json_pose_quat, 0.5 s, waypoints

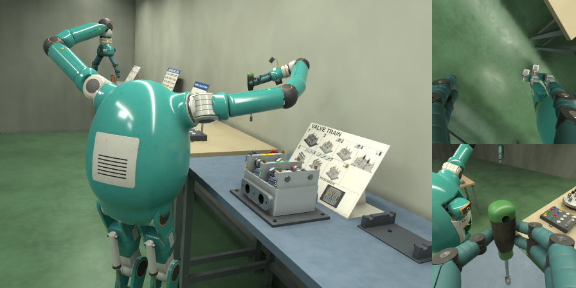R 431 -321 1275, -10 91 -40, 99 11 1, 25, tips 0 -21 145, 12 22 146, -12 20 146. L 338 429 1256, 0 0 -100, 0 -100 0, 126, tips 0 75 145, 12 -74 147, -12 -74 147. Base. Camera -1276 -723 1400, 92 30 -24, 33 -94 7
{"right": {"position": [0.431, -0.321, 1.275], "rotation": [0.405, -0.554, -0.627, -0.369], "gripper": 0.025, "thumb": [0.000, -0.021, 0.145], "index": [0.012, 0.022, 0.146], "middle": [-0.012, 0.020, 0.146]}, "left": {"position": [0.338, 0.429, 1.256], "rotation": [0.001, 1.000, 0.000, 0.000], "gripper": 0.126, "thumb": [0.000, 0.075, 0.145], "index": [0.012, -0.074, 0.147], "middle": [-0.012, -0.074, 0.147]}, "base": [0.000, 0.000, 0.000]}

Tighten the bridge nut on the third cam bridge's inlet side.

{"right": {"position": [0.430, -0.320, 1.276], "rotation": [0.405, -0.554, -0.627, -0.370], "gripper": 0.010, "thumb": [0.000, 0.005, 0.132], "index": [0.012, 0.000, 0.138], "middle": [-0.012, -0.001, 0.138]}, "left": {"position": [0.337, 0.430, 1.255], "rotation": [0.001, 1.000, 0.000, 0.001]}, "base": [-0.109, -0.038, -0.280]}
